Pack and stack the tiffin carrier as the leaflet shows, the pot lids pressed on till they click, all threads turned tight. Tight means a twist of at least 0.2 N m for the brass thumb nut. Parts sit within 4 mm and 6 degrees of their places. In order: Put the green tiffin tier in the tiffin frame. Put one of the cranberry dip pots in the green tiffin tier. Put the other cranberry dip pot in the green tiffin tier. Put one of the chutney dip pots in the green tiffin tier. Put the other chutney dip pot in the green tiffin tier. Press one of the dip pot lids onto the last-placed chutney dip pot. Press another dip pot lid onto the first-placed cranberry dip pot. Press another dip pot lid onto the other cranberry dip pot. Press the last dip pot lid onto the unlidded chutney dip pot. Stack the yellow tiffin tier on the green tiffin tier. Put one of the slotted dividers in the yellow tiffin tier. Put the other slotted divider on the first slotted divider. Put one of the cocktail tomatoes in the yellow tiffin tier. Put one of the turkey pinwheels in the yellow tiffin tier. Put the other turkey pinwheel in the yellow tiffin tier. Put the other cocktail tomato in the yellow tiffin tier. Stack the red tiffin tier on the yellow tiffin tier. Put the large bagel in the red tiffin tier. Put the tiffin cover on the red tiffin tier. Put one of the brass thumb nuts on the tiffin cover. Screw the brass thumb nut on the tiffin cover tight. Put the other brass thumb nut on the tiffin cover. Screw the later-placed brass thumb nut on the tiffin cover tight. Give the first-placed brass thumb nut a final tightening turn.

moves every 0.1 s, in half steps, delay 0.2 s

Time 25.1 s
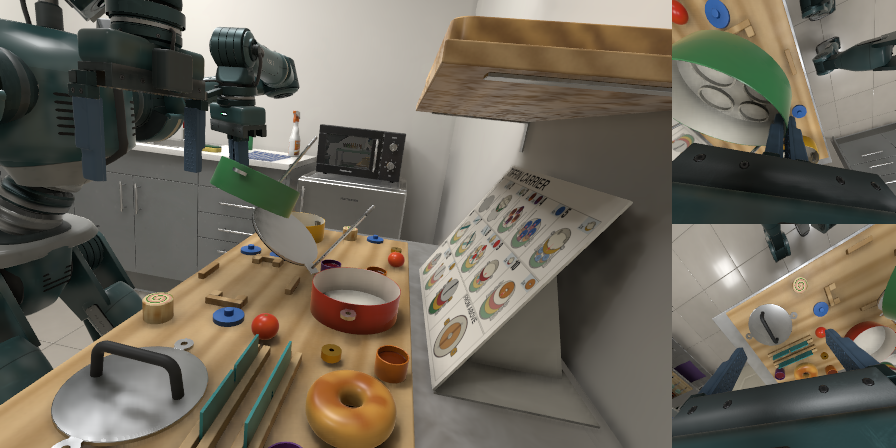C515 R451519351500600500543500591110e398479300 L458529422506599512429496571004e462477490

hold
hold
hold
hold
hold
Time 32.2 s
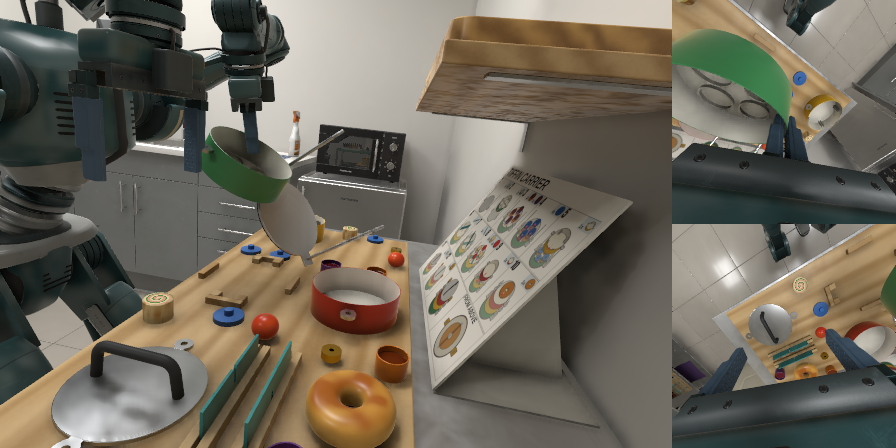C515 R451519351500600500543500591110e398479300 L463515421512595528486474595004e456460481

L496494497498534496500
L498494496498534496500
L498494496498534496500
L498494496498534496500e498500510
L496494497499534498500
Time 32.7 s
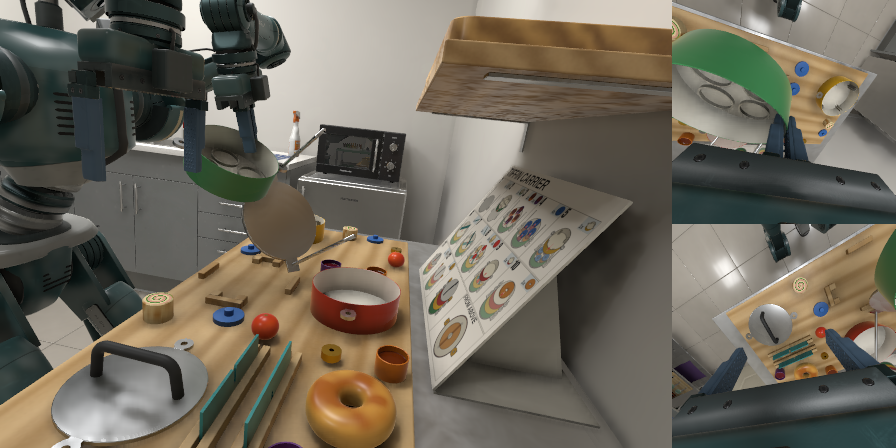C515 R451519351500600500543500590110e398479300 L463515421520595523516474595004e456461484

L496494497498536496500
L496494497496536497500e500500513
L498494496496534497500
L498494496496534497500
L495494496497536499500
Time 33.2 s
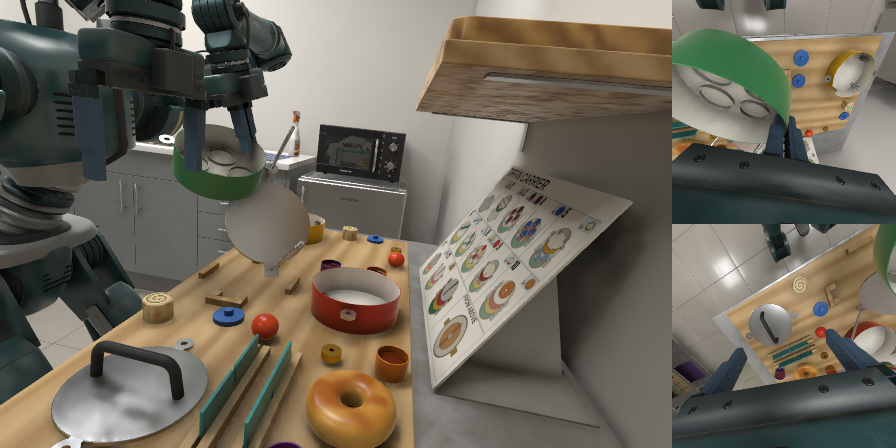C515 R451519351500600500542500591110e398479300 L462515420525595516546473585004e457462486

L495494496497536499500
L495494496496536497500
L496496497496534497500
L498496496497528499500e499504512
L496498497497518499500
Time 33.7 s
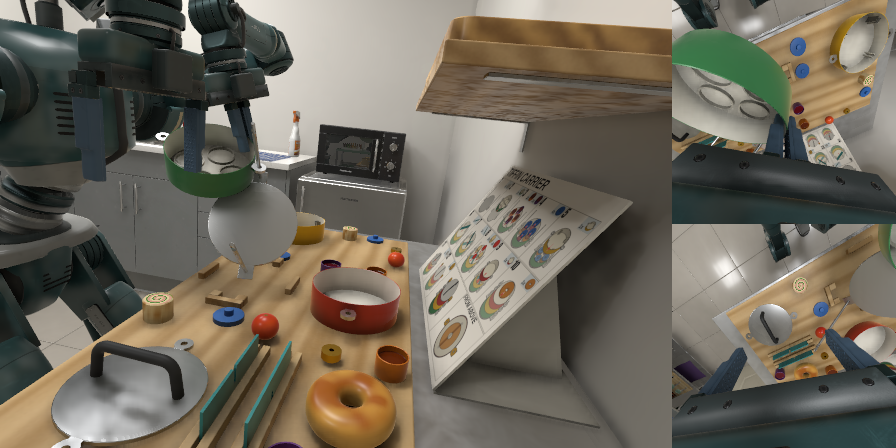C515 R451519351500600500543500591110e398479300 L462515420529595508570473566004e457465490

L496502497496510500500
L497506499
L499512498
L499514498
L497512499
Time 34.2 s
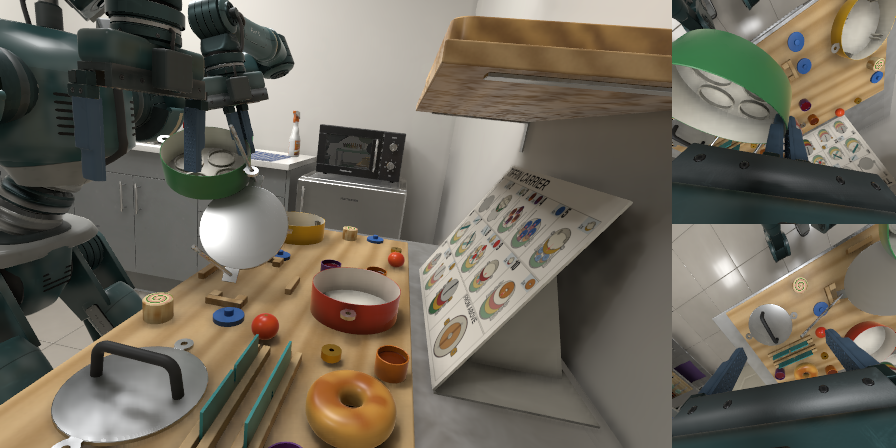C515 R451519351500600500543500590110e398479300 L461518419529595506576473559004e458466491

L497504499
hold
hold
L499494498
hold
hold
